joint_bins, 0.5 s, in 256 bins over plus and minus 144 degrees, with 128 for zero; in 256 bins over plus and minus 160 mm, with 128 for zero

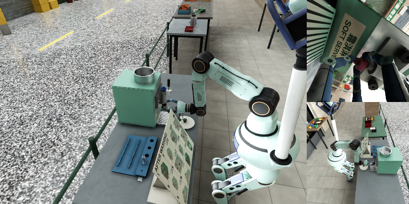R joints 25 55 125 -24 -96 1, 521 -156 860, 100 -1 -5, 5 -1 100, 25, tips 0 -16 143, 22 8 145, -21 8 145. Torso joints 242. Base. Camera 302 924 1714, 21 -78 -59, -97 -24 -4

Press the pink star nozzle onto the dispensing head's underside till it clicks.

128 127 128 128 129 128 18 128 128 128 128 128 128 128 128 128 128 128 128 128
